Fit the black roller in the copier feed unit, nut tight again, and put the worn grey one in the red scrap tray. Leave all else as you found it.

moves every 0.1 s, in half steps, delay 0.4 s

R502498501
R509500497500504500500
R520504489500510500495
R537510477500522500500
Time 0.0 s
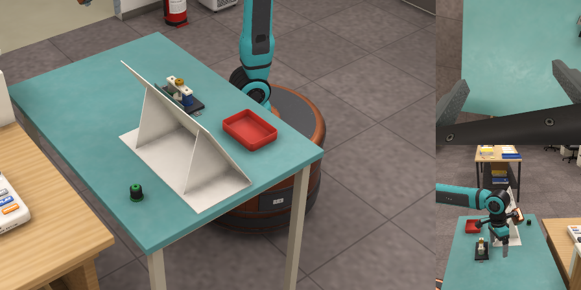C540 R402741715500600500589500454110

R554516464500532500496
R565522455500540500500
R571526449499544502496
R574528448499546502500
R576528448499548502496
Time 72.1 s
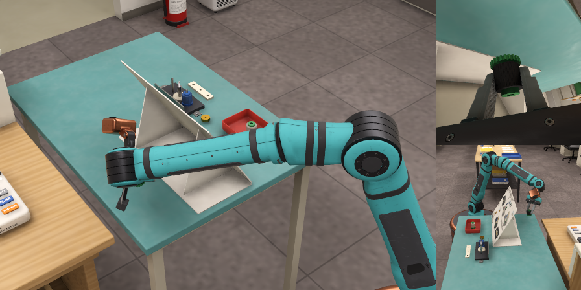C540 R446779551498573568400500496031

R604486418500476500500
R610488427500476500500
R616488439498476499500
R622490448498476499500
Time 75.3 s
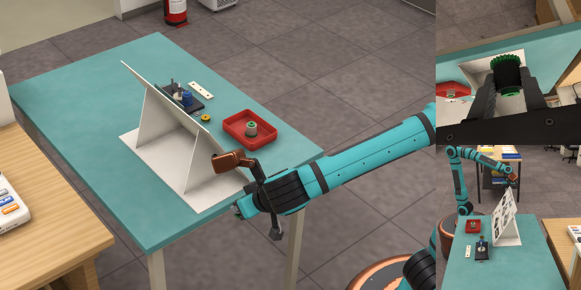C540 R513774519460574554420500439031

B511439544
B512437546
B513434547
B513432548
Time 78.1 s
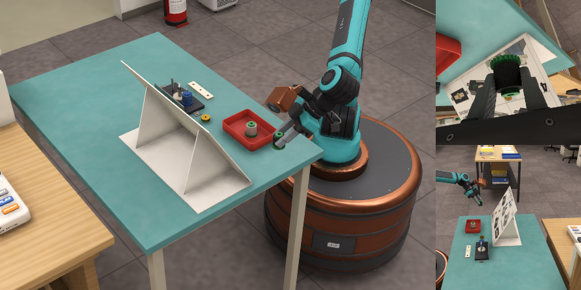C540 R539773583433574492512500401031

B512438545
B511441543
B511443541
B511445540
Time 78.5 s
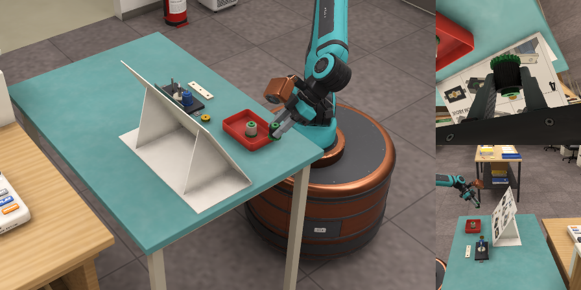C540 R537773592435574483526500404031

B510448538
B509451535
B508454533
B507457531
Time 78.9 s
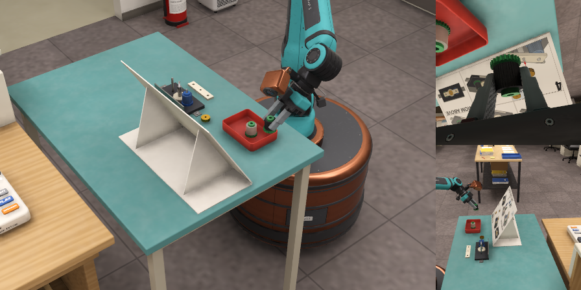C540 R534773599437574476537500407031

B507461529
B506464526
B506467523
B505471521
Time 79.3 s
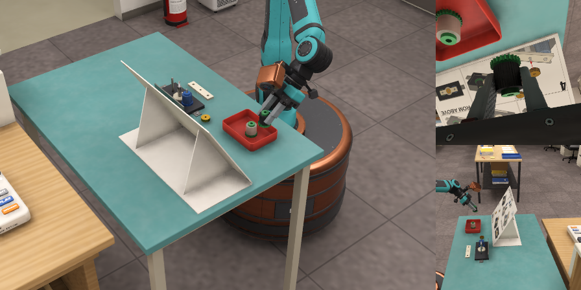C540 R531773607441574469547500412031

B505475519
B504478516
B503481513
B502485511
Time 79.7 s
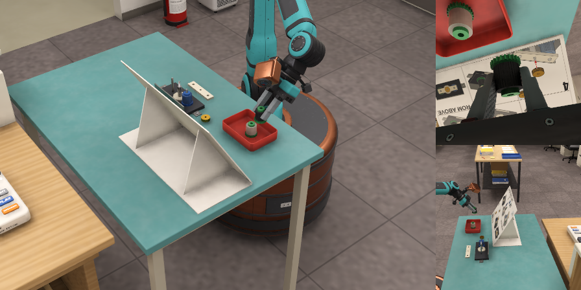C540 R528773611443574465553500415031

B501489508
B501493505
hold
hold
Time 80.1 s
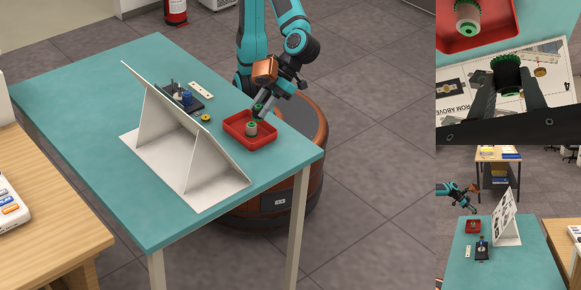C540 R526774613445574462557500418031

hold
hold
R487498515
R471498529
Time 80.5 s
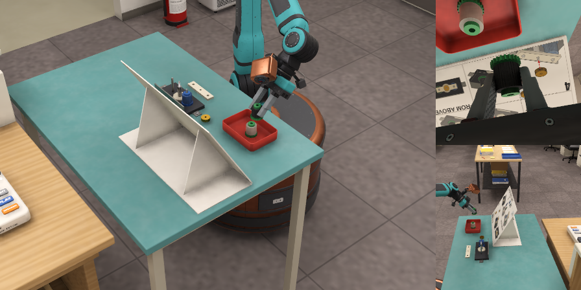C540 R526774614445574461558500419031

R448496552
R430496568
R417496584500498500500
R410498589
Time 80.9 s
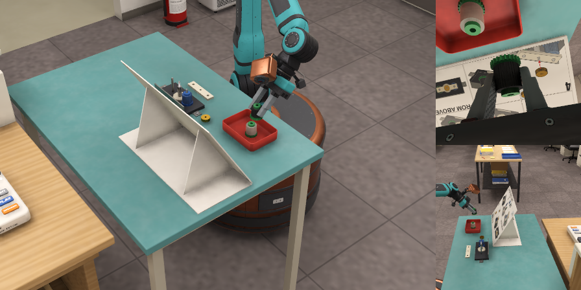C540 R525774614445574461558501419031

R407498591
R407498591
R405498593
R405498593
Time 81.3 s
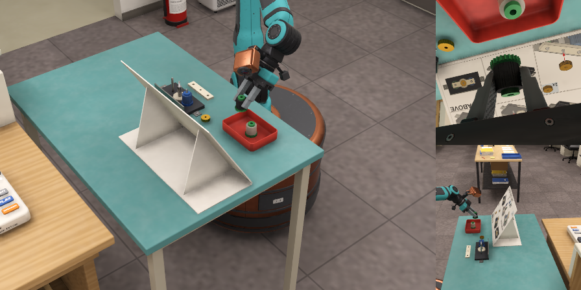C540 R512773627446574461559500419031

R407496591
R408496590499498502500
R410498589
R413498586
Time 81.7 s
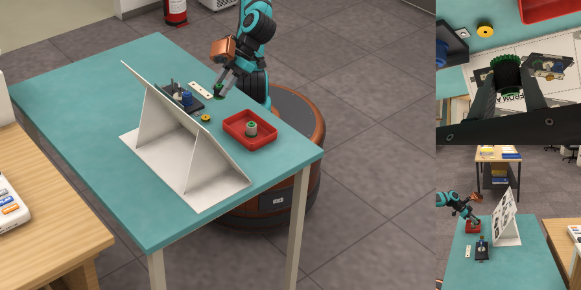C540 R498774640446575460559500419031

R416498581
R418498578
R427502571502500501500
R437506561
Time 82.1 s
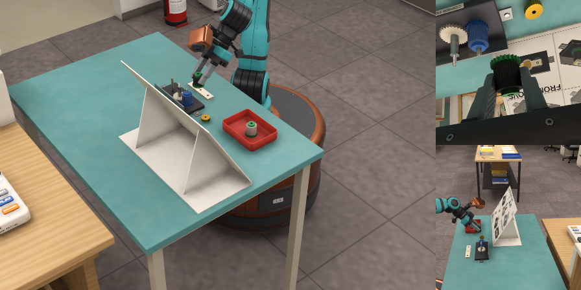C540 R479774658447574459560499420031

R450512548
R461514536
R473510525
R485504514
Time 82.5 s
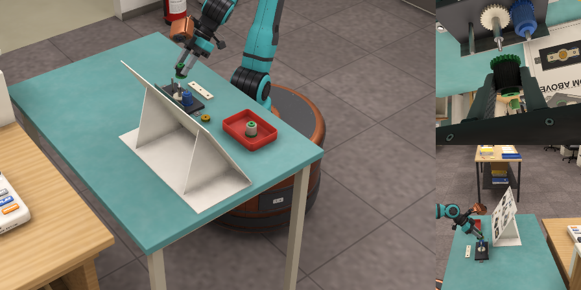C540 R465774671447574459561499420031

hold
R499500502
hold
hold
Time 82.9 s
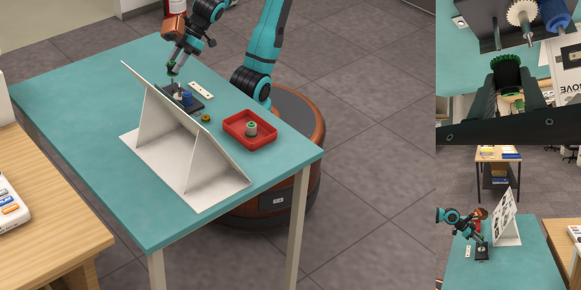C540 R459776677447574459561500420031

hold
hold
R501500498
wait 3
R499508502
R498518503497498501500
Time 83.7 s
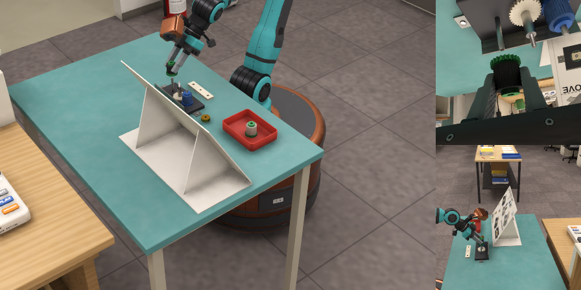C540 R459777677447574460560500420031

R498522503
R501520503
R501516503
R500518500
R500526500
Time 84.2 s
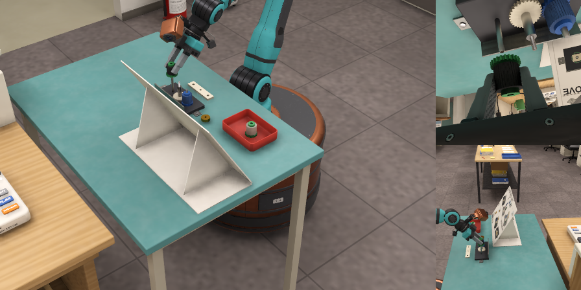C540 R458777677447574460560500420031

R500534500
R500544500
R500544500
R500544500
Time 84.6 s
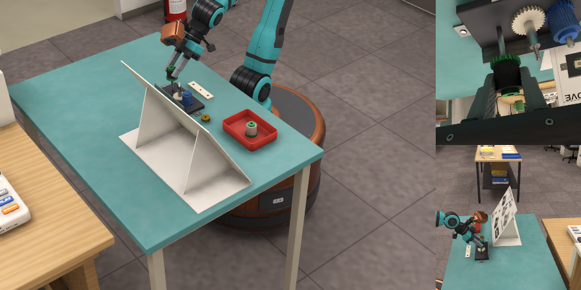C540 R458781678447574458561499421031

R500538500
R500530500
R500522500
R500512500
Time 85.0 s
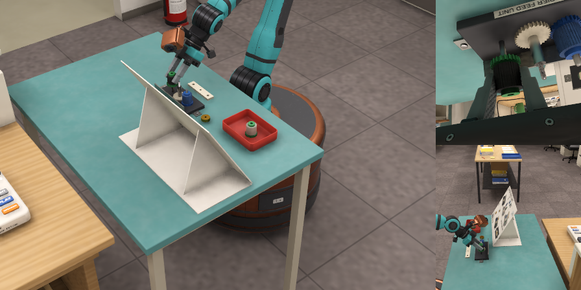C540 R458788678447574458561499421031

hold
hold
R500500500500500500510
R500500500500500500508
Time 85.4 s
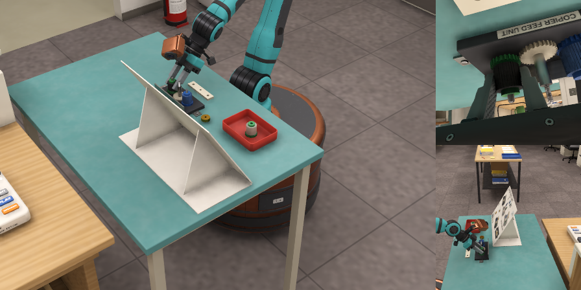C540 R458794678447574458561499421031

hold
hold
hold
hold
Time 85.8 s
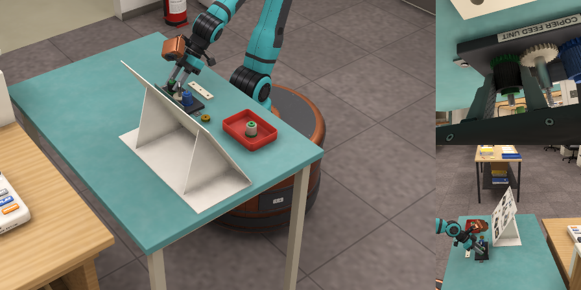C540 R458795678447574458561499421032

R510486507
R519472515
R530458523500498500500
R532454527503494499500
R530462523508484498500
R523472516516472498500
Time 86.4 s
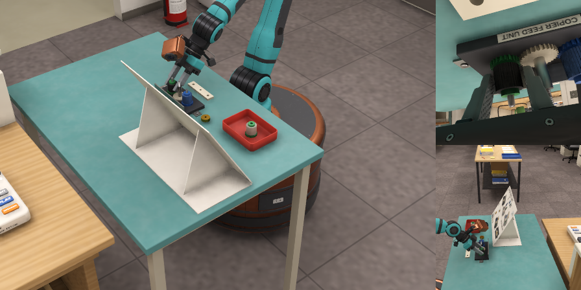C540 R459795678447574459561500421039

R521480512521464497500
R520480509521460497503
R522478510521460497500
R523480509519460496500
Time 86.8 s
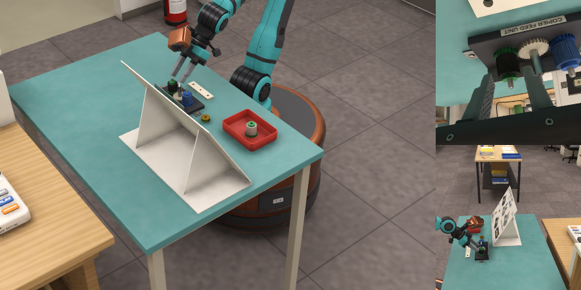C540 R464788682448575458564501423039

R523484506522460496500
R524486504522460496500
R522488503522460496500
R523490501521462497500
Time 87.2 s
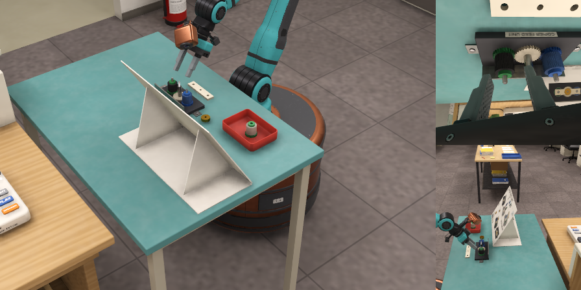C540 R468784684459580457580509440042

R523492499521462497500
R524494497522460496503
R523496494522460496500
R524500492522460496500
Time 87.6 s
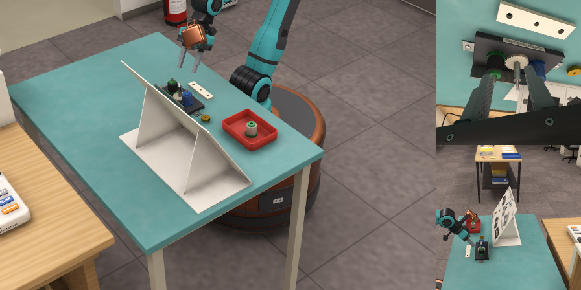C540 R472782685471587460592514463042

R523502491522462496500
R522504493522460496500
R519508494522460496500
R516510494521460497500
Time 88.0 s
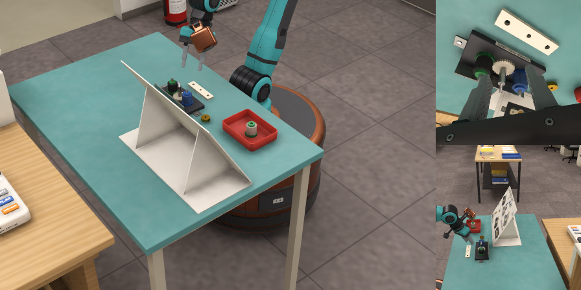C540 R476781685481592466598516488045

R514512497521462497500
R512516501522462496503
R509520501522462496500
R508524503521460495500
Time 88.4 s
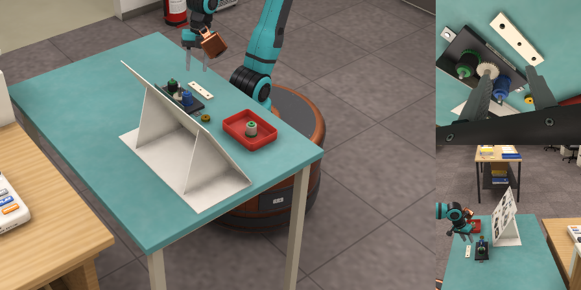C540 R480782683490596475598514515045

R505524503519462496500
R503522507518466498500
R501518506516474498500
R501512503511482498500
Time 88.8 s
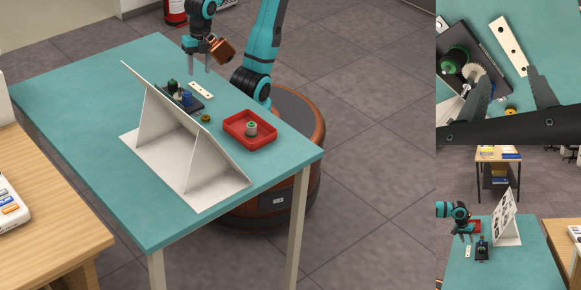C540 R482784683496599487592509539048

R501506503
hold
hold
hold
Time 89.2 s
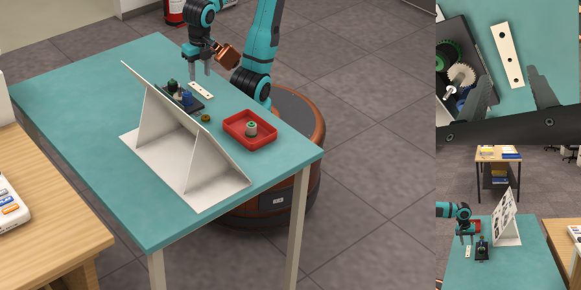C540 R483788683499600496582503557048

R502518501500500500497
R502536501500500500492
R502556501
R502560501
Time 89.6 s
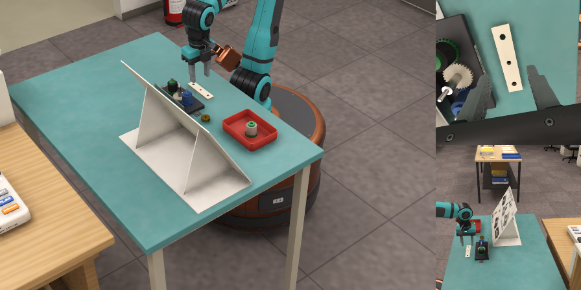C540 R483789684500600500579500561048

R502552501
R502538501
R502520501
hold
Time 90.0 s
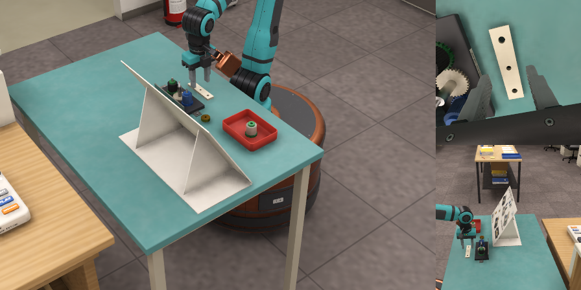C540 R483796684500600500579500561040

hold
R501498503499500502476
hold
hold
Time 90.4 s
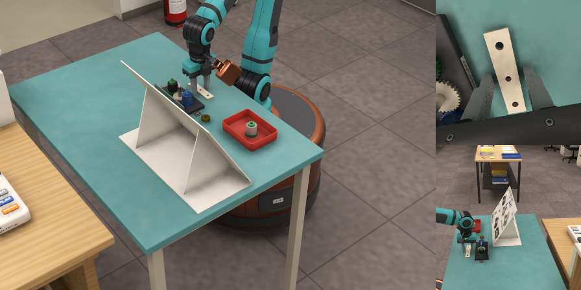C540 R483803684500600500579500561040

R500498500
hold
hold
R502482501
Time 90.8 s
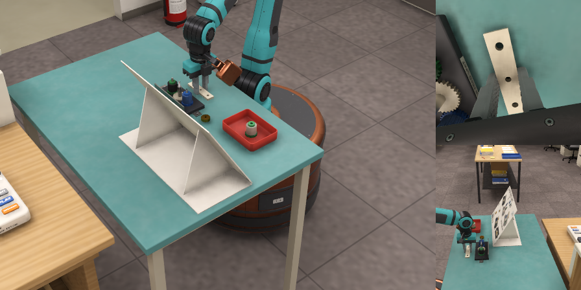C540 R483803684500600500579500561025

R502464501
R502434501
R497412501
R488396492
R474396482
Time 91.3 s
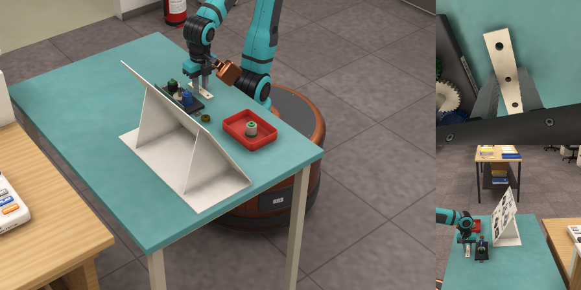C540 R483803684500600500579500561025

R449422461501500498500
R429456444
R424488441
R433506449
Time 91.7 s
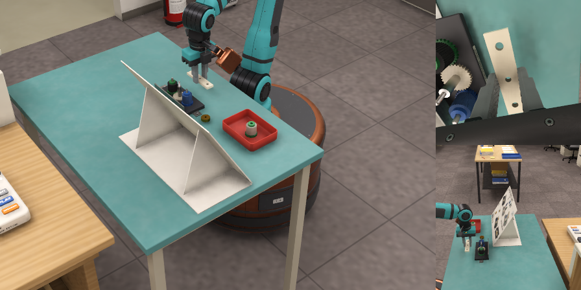C540 R483791684500600500579501561025

R458516469
R477520484
hold
R498506499
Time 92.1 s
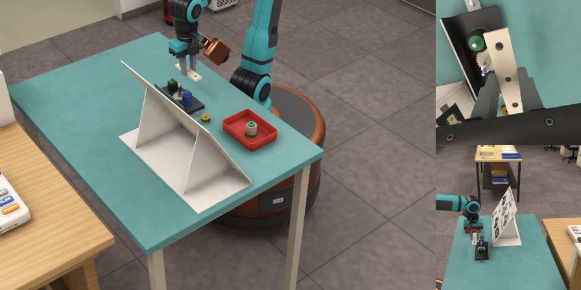C540 R472779675501600500579499561025

hold
hold
R502502501
R502504501
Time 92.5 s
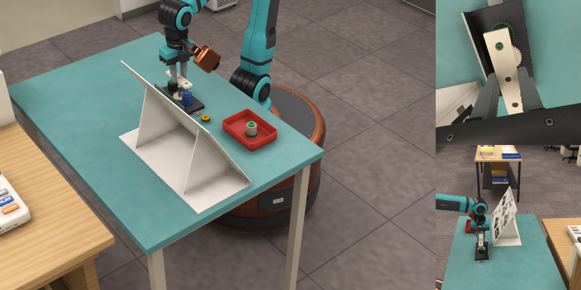C540 R466782671500600500579500561025

R502508501
R502510501
R501510503
R501510503
